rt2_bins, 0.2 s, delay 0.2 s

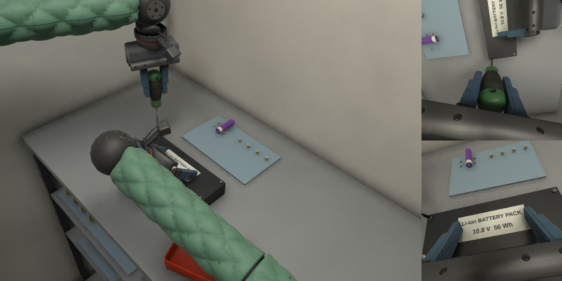R 827 -86 56, 61 -44 -65, -59 -81 0, 100. L 923 -18 194, 0 0 -100, -53 85 0, 32. Base. Camera 208 -237 698, 74 8 -67, 14 -99 4

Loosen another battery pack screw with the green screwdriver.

0 128 128 128 128 128 128 22 128 127 128 128 128 207 255 128 128 128
